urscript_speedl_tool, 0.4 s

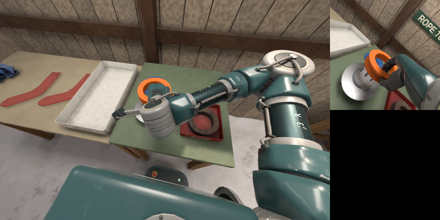R -42 377 277, -3 95 32, -6 -32 95, 20, tips 14 28 124, 23 63 126, 7 64 125, -10 42 56, -22 42 51. Base. Camera 1383, 0 85 52, 100 0 0

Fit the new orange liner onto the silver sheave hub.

speedl(in_tool([0.063, -0.084, 0.085, 0.00, 0.00, 0.00]), a=5)
rq_move(240)
set_thumb([0.004, 0.001, -0.002])
set_index([0.000, 0.000, 0.000])
set_middle([0.000, 0.000, 0.000])
set_ring([0.000, 0.000, 0.000])
set_little([0.000, 0.000, 0.000])
set_base([0.000, 0.000, 0.000])
